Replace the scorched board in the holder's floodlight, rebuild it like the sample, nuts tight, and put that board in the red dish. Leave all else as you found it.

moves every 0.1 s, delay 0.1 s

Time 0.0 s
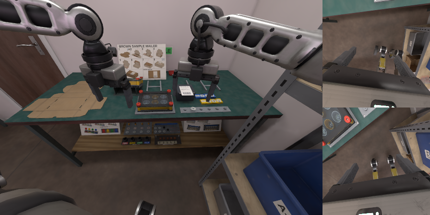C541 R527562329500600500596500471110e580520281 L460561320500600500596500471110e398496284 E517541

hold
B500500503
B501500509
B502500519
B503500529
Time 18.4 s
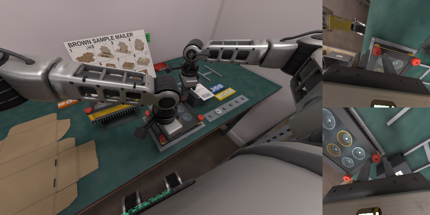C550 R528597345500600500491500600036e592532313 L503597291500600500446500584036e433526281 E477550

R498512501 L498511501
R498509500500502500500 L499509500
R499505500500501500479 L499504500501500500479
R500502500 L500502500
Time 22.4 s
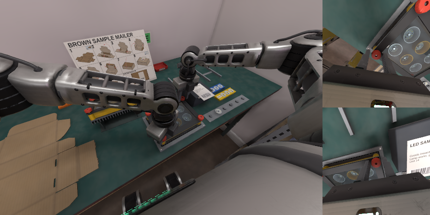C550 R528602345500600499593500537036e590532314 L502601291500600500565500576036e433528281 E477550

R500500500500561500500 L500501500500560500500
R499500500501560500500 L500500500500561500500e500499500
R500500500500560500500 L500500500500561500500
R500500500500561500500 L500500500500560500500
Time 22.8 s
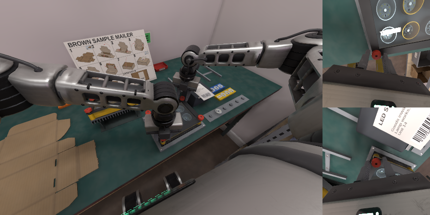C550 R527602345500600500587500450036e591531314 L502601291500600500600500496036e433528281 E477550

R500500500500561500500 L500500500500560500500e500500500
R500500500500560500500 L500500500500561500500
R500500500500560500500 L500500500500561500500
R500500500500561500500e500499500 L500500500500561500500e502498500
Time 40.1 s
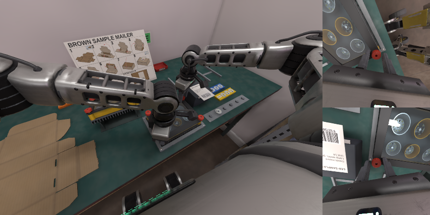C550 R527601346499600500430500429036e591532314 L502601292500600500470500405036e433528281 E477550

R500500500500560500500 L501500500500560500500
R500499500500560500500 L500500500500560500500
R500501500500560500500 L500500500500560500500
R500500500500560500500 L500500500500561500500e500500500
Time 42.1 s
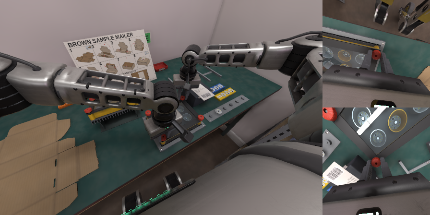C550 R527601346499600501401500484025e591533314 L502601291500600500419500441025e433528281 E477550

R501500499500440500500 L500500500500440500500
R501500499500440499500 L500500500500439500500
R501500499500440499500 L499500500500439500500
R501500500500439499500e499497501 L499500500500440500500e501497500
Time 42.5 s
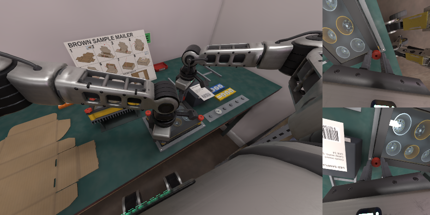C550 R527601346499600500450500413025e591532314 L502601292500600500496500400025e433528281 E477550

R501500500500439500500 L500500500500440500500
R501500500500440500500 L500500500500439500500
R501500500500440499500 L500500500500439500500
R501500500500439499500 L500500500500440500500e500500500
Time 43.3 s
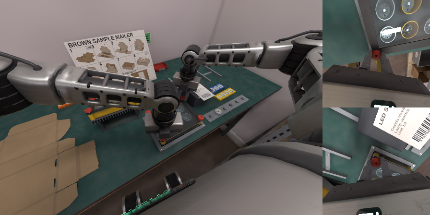C550 R527601345500600500596500471025e591532314 L502601292500600500598500518025e433527281 E477550

R500500501500440500500 L500500500500440500500
R500500500500444500500 L500500500500444500500e501498500
R500498500500464500500 L500499500500465500500
R500497500 L500498500500487500500
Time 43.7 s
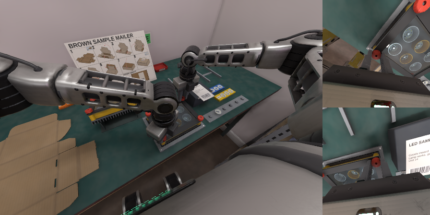C550 R527602345500600499584500554025e591532314 L502601292500600500549500587025e433527281 E477550

R500498500500498500500 L500498500
hold
hold
R500497500500501500500 L500496500500505500500
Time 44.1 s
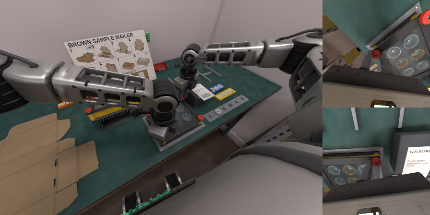C550 R528600345500600499577500564025e591531314 L502600292500600500539500592025e433526281 E477550

R500493500500502500500 L500493500500511500500
R500489500500503500500 L500489500500520500500
R497487496500505500500 L496487499500528500500
R484490478500506500500 L473490497500532500500
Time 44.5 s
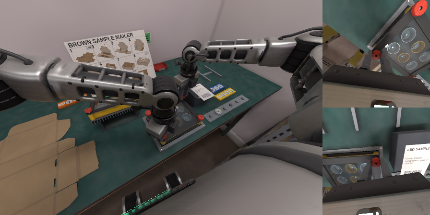C550 R527597345500600500579500561025e591531314 L502597292500600500558500581025e432525281 E477550

R471494458500506500500e489495506 L448495494500534500500e453492484
R465498449500506500500e482496510 L438498492500534500500
R466499450500506500500e477498512 L441499492499535501500
R468500452500506500500 L443500493499535501500
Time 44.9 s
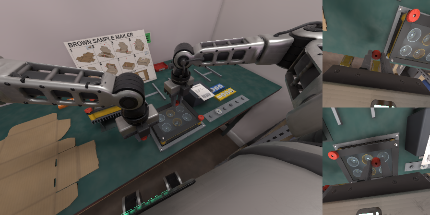C550 R516595328500600500584500553025e587529316 L481594289501600500590499543025e415522275 E477550

R468500452499506500500 L442501493500535501500
R467500452499506500500 L442501493500535500500
R467500452500506500500 L443501493500535501500
R468500452500506501500 L448503494500535501500
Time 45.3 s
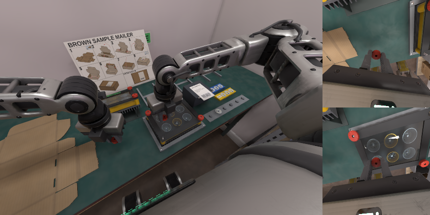C550 R502595307501600500589499546025e573529322 L456594286501600500600499492025e394522259 E477550

R468501452499506501500e448501508 L456508495500535501500e475501465
R469502454499507500500 L470518497499535501500e488505481
R471504458500507500500 L484527498500535501500e495511493
R479512469500506501500 L494533499500534500500e499514501
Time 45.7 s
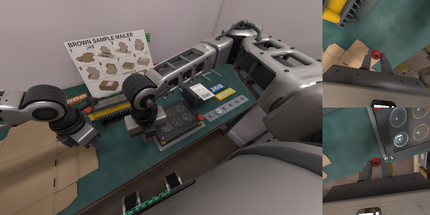C550 R488595287501600500593499537025e551529326 L440600284500600499583500444025e384523245 E477550

R486521480500506501500 L499533500500531500500
R494530490499506500500 L501528500500525500500
R498534497499506500500 L500521500500517500500
R500531500500505501500 L500512500500509500500
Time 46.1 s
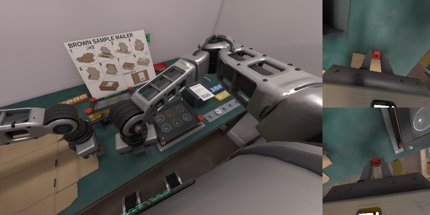C550 R483606279501600500596499529025e538536324 L439613284500600499553500415025e384530246 E477550

R500526500500504501500
R500517500 L500501500
R500509500500501500500
L500500500
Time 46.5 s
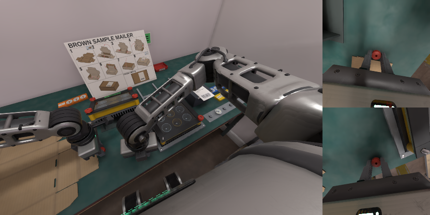C550 R483615279500600499597500524025e538543324 L439616284500600499549500413025e385532247 E477550

hold
hold
R500500501500500500511 L500500500500500500511
hold
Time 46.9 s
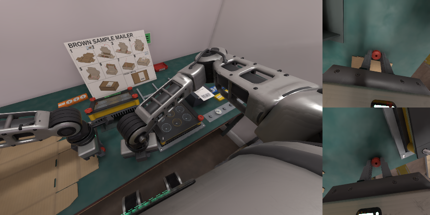C550 R483616279500600499597500524025e538544323 L439616284500600499549500413027e385532247 E477550

R500500500
hold
R500497500500501500500 L500498500500502500500
R500492500500502500500 L500494500500506500500
R500482500500505500500 L500488500500513500500
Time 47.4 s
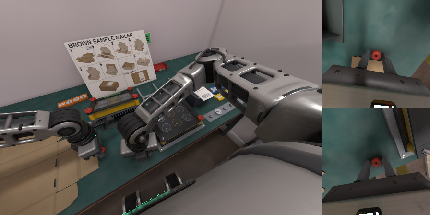C550 R483615279500600499597500523036e538543323 L439615284500600499548500412036e385532247 E477550

R500472499500509500500 L500482500500521500500
R502467501500513500500 L500478500500526500500
R505467503500516500500 L500476500500529500500
R514473509500525499500 L500475501500530500500
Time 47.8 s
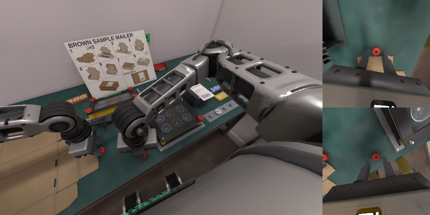C550 R483607279500600500599500514036e539538324 L439609284500600500527500404036e384527246 E477550

R525482515500536499500 L501476501500530500500e499484496
R536491521500546500500 L505480504500530500500e503486502
R543497525500554500500 L512485509500530500500e507490510
R546500527500557500500 L518491515500530500500e514495520
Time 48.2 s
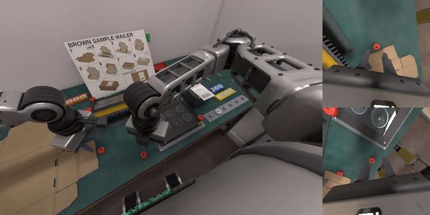C550 R493596286500600500592500461036e553534326 L440598285500600500477500403036e384521245 E477550

R547501527500558500500 L523497519500530500500e517498525
R547500527500558499500 L525500521500530500500
R547500527500558499500 L526500522500530500500
R543500525500558499500e553495469 L527500522500530500500
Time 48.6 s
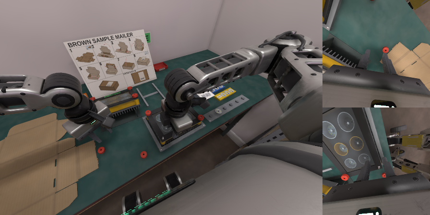C550 R511596296499600500541500409036e582534319 L448595291500600500441500419036e391519255 E477550

R537500522500558500500 L527500522500530500500
R529500517500557500500 L526501521500530500500
R521501512500557499500 L526501521501530500500e525503521
R515501509500558499500 L527500522501530500500e525501519
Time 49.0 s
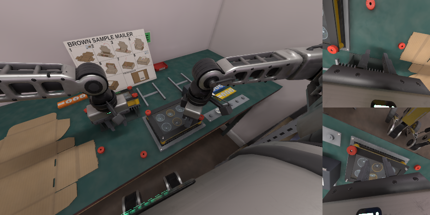C550 R529595307499600500447499415036e602532306 L461595302499600500409499458036e401521265 E477550

R512500508500558499500 L527500522500530499500e527502518
R512501507500558500500 L527501522500530500500
R512500507500558500500 L526500522501530500500
R512500507500558500500 L526500521501529500500
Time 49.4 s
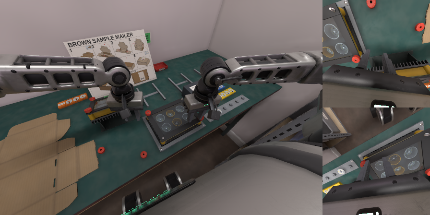C550 R535596310500600500401500485036e607533300 L472596311500600500400500501036e413523274 E477550

R512500507500558499500 L525500521500528500500
R512501507500558499500 L522500518500524500500
R512501507500557500500 L516500513500518499500
R510500506500550500500 L509500507501511499500
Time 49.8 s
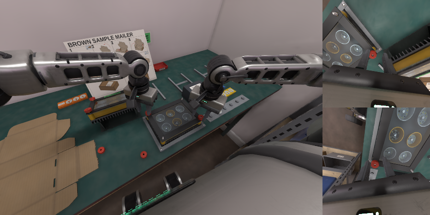C550 R541596313500600500424500565036e610533296 L483595320500600500409500541036e425526279 E477550

R508500505500539500500 L503500503501505500500
R505500503500525500500
R503500501500511500500 L500500501
hold
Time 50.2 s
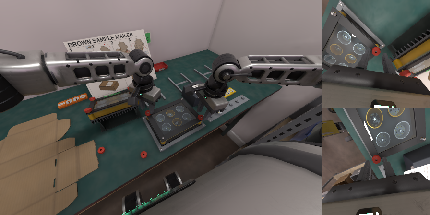C550 R544596315500600500474500596036e612533293 L485596322500600500413500550036e428527280 E477550

L500500500
hold
R499502500500500500500 L500502500
R499505500 L500505500
R500508500500501500500 L500509500500501500500
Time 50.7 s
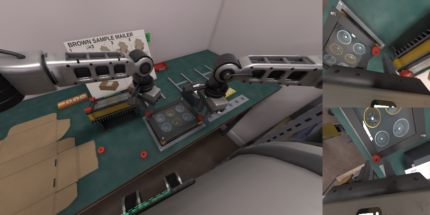C550 R544596315500600500476500597036e612533293 L485596322500600501413500550036e428527280 E477550

R500512501 L500512500e501502500
R500512501500502500500e499499503 L500512500500501500500
R500509500 L500509500
R500504500500500500479 L500505499500501500479
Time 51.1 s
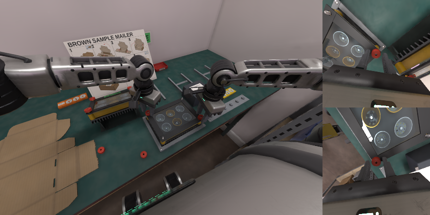C550 R544601315500600500478500597036e612533294 L485600322500600501414500551036e428528280 E477550

R500502500500500500500
L500500500
hold
hold
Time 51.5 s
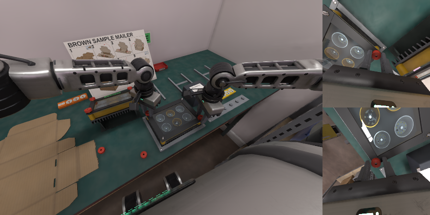C550 R544602316500600500478500598036e612533294 L485602322500600500414500552025e428529280 E477550

hold
R500500500500486500500 L500500500500486500500
R500500500500463500500 L500500500500463500500
R500499500500446500500 L500500500500446500500
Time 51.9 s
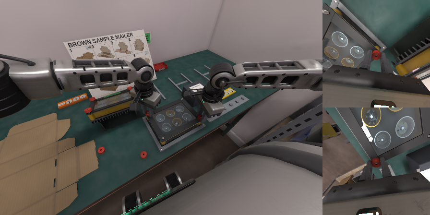C550 R544602315500600500471500596024e612533294 L485602322500600500411500545025e428529280 E477550

R500499500500440500500 L499500500500440500500e501496500
R500499500500439500500 L499500500500439500500
R499499500500440500500 L499500500500439500500
R499499500500440500500 L499500500500439500500e501496500
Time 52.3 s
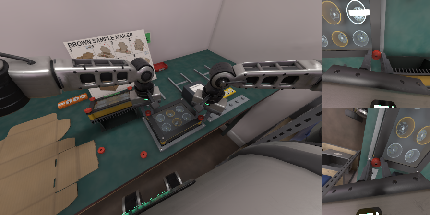C550 R544602315500600500409500542024e612533294 L485602322500600500407500463025e429529280 E477550

R499499500500439500500 L499500500500440500500
R499499500500439500500 L499500500500440500500
R499499500500440500500e500495501 L499500500500439500500e502496499
R499499500500440500500 L499500500500439500500
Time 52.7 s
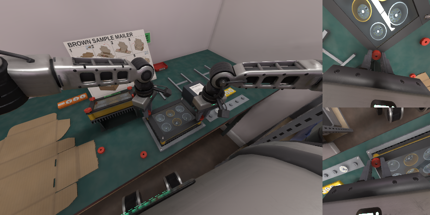C550 R544602315500600500411500455024e612534294 L485601322500600500470500405025e429528280 E477550

R499499500500439500500 L499500500500440500500e501496500
R499499500500439500500 L499500500500440500500
R499499500500440500500 L499500500500439500500e502493500
R499499500500440500500 L499500500500439500500
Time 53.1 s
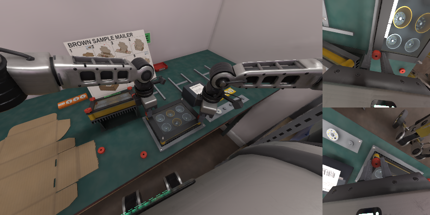C550 R544602315500600500479500402024e611533294 L485602322500600500556500417025e430526280 E477550

R499499500500439500500 L499500500500440500500
R499499500500439500500 L499500500500440500500e502494500
R499499500500440500500 L499500500500440500500
R499499500500440500500 L499500500500439500500
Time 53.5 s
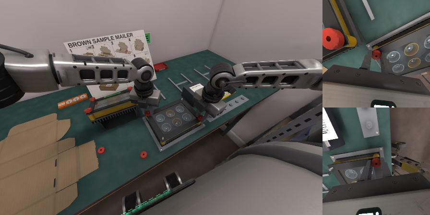C550 R544602315500600500563500422024e612533294 L485602322500600500600500492025e431524280 E477550

R499499500500439500500 L499500500500439500500e504491500
R499499500500439500500 L500500500500440500500
R499499500500440500500 L500500500500440500500
R499499500500440500500 L500500500500440500500e504493500
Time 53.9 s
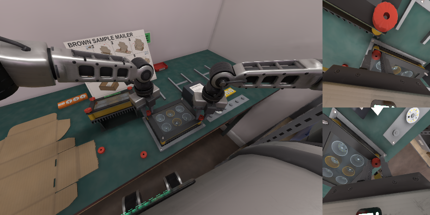C550 R544602316500600500600500501024e611533294 L485601322500600500568500573025e432520280 E477550

R499499500500439500500 L500500500500439500500
R500499500500453500500 L500500500500453500500
R500499500500477500500 L500500500500477500500
hold
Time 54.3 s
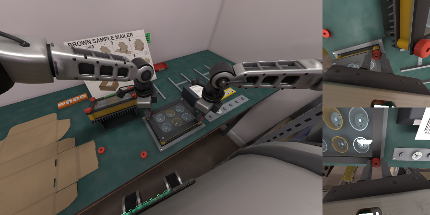C550 R544602316500600500572500570024e612533294 L485602322500600500499500600025e433518280 E477550

hold
L500500500500500500500
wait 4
R500499500500525500512e499496502 L500500500500525500511e500500500
R500499500500550500500 L500500500500550500500
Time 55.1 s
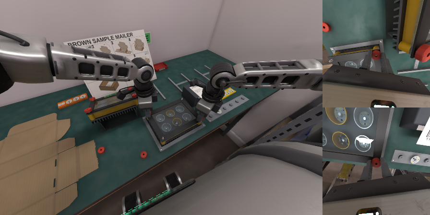C550 R544602315500600500566500575024e612533294 L485602322500600500492500600027e433518280 E477550

R500499500500559500500 L500500500500560500500
R500500499499560500500 L500501500500560500500e496508500
R500500500499561500500 L500500500500560500500
R500500500500561500500 L500500500500560500500
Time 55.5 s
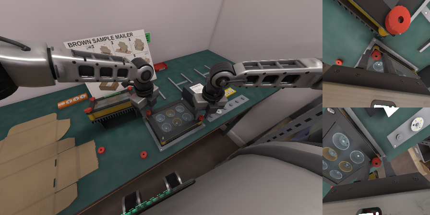C550 R544601316500600500600500497036e612532294 L485602322500600500571500570036e432520280 E477550

R500500500500560500500 L499500500500560500500e499505501
R500500499500560500500 L499500500500561501500
R500500500500561500500 L500500500500561501500
R500500500500561500500 L500500500500560500500e498505500
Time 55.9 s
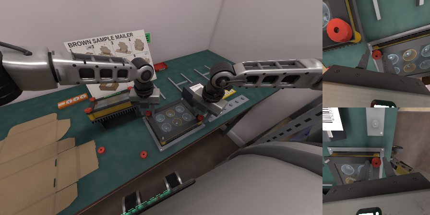C550 R544602315500600500560500420036e612533294 L485602322500600500599500488036e431523280 E477550

R500500500500561500500 L500500500500560500500
R500500500500560500500 L500500500500561500500
R500500500500560500500 L500500500500561500500e499503500
R500500500500561500500 L500500500500560500500
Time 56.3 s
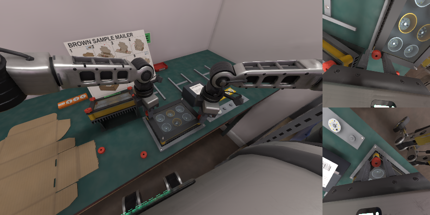C550 R544602316500600500475500403036e612533294 L485602322500600500552500415036e430526280 E477550

R500500500500561500500e500497502 L500500499500560500500
R500500500500560500500 L500500500500560500500
R499500501500560500500 L500500500500560500500e499503500
R500500500500561500500 L500500500500561500500
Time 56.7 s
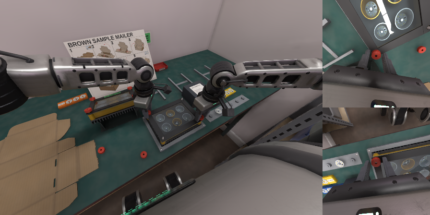C550 R544601316499600500409500460036e612533294 L485602322500600500467500406036e429528280 E477550

R500500500500561500500 L500500500500561500500e500500500
R500500500500560500500 L500500500500560500500
R500500500500560500500 L500500500501560500500
R500500500500561499500 L500501500500561500500
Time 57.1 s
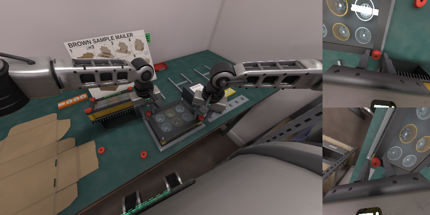C550 R544602316500600500411499546036e612533294 L485602322500600500406500467036e429529280 E477550

R500500500500561499500 L500500500500561500500e500501500
R500500500500556500500 L501500500500556500500
R500500500500536500500 L500500500500535500500
R500500500500509500483 L500500500500509500483
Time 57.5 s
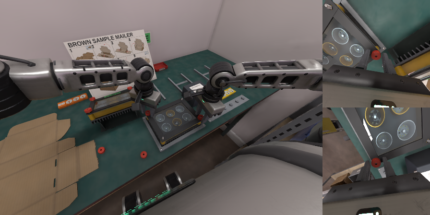C550 R544601316500600500475500597036e612534294 L485602322500600500412500548036e428530280 E477550

R500500500500477500500 L500500501500477500500
R500500500500453500500e500500500 L500500500500453500500e501496500
R500500500500442500500 L500500500500442500500
R500500500500439500500 L500500500500439500500
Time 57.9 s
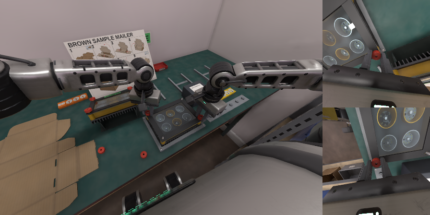C550 R544601315500600500438500579025e612534294 L485602322500600500400500509025e428530280 E477550

R500500501500439500500 L500500500500439500500e501496500
R500500501500440500500 L499500500500440500500
R500500501500440500500 L499500500500440500500
R500500501500439500500e500497501 L499500500500439500500e501496500
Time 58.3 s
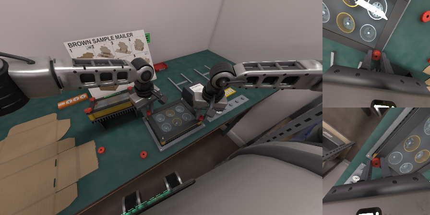C550 R544602315500600501400500501025e612534294 L485602322500600500431500428025e429528280 E477550

R499500501500439500500 L499500500500439500500
R499500501500440500500 L499500500500440500500
R499500501500440500500 L499500500500440500500e503495501
R499500501500440500500 L499500500500439500500
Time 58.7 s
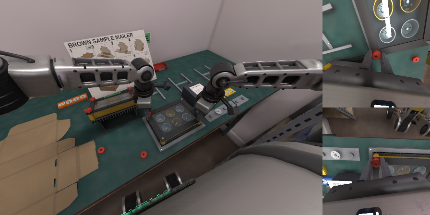C550 R544602315500600500437500422025e612533294 L485602322500600500514500401025e429528280 E477550

R499500500500439500500 L499500500500439500500
R499500500500439500500 L499500499500440500500e503494501
R499500500500440500500 L499500499500440500500
R499500500500440500500 L499500499500439500500
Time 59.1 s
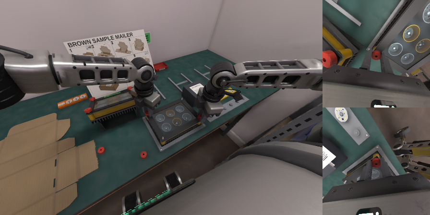C550 R544601315500600500522500402025e612533294 L485602322500600500586500449025e430525280 E477550

R499500500500439500500e499497502 L499500499499439500500e503494500
R499500500500439500500 L500500499499440500500
R499500499500440500500 L500500499500440500500
R499500499500440500500 L500500499500440500500e502491499
